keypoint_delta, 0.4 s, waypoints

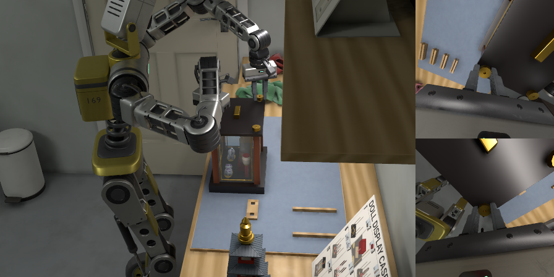R -39 916 1511, 0 100 0, 84 0 -54, 25. L 126 915 1692, 0 100 0, -99 0 -16, 23. Base. Camera 1186, -3 54 84, 100 6 0

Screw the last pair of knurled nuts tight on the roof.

R499500500532500496470499506 L499500500527500517476500483
